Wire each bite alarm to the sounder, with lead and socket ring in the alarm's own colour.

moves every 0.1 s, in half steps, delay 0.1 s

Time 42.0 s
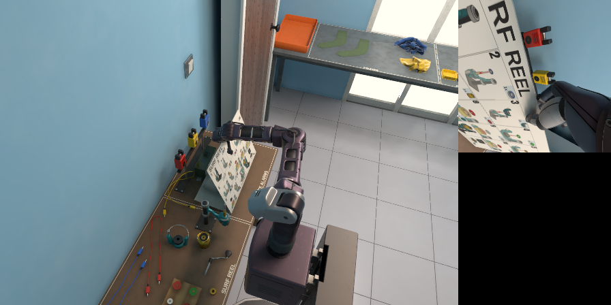C548 R502777513537577552408523532000t513533604i520543606m505544605r491534550l482533545e568726459

R541482484506500513500
R541482484503500512500
R538480483
R538478483r500501499l500501499
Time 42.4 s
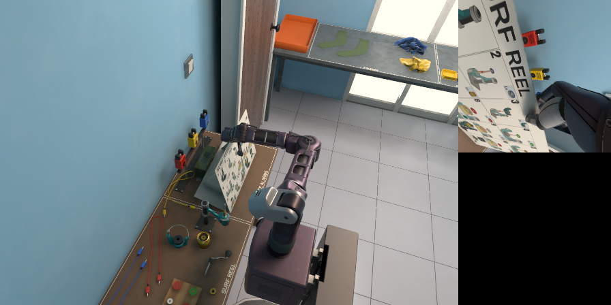C548 R511774510531578554407514533000t513533604i520543606m505544605r492535548l482534543e580730453

R538480483
R538484483
R540490482
R540496482
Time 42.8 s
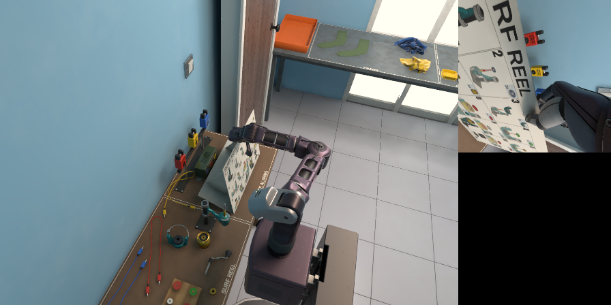C548 R519771507531578554407514533000t513533604i520543606m505544605r492536547l482535543e588733448

R540498482
R540498482
R541498484
R541498484
